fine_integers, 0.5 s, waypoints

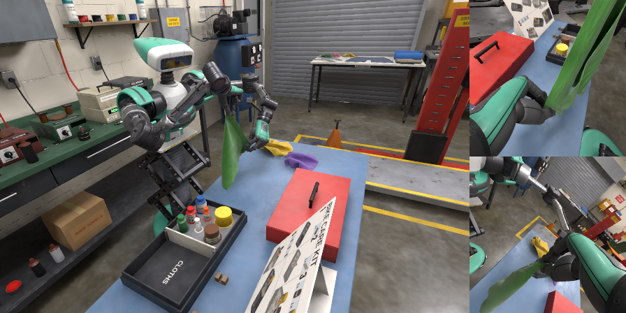R 495 -98 346, -6 21 -98, -25 94 22, 0, tips 15 41 125, 24 48 125, 7 50 126, -10 43 56, -22 42 51. L 508 -3 150, -49 -34 -80, -72 68 16, 0, tips 16 -40 125, 26 -47 125, 6 -48 126, -10 -43 56, -22 -42 51. Base. Camera 1036 -825 663, -51 70 -49, 82 57 -5
49488,-9835,34585,4010,-30689,-3437,0,1460,4102,12480,2359,4836,12511,675,4954,12590,-980,4272,5577,-2182,4170,5099,50831,-317,15017,10544,-22760,1356,0,1561,-4039,12521,2630,-4720,12461,637,-4778,12587,-1011,-4258,5580,-2180,-4195,5099,0,0,0

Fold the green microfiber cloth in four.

50912,-11010,34190,4150,-30694,-3257,0,1851,7042,11086,1898,3426,11840,441,3506,11749,-989,4290,5544,-2146,4172,5104,52015,3260,17715,13903,-22773,1271,0,1825,-7151,11075,1879,-3435,11860,406,-3326,11690,-1025,-4281,5546,-2112,-4124,5185,1,-4,3
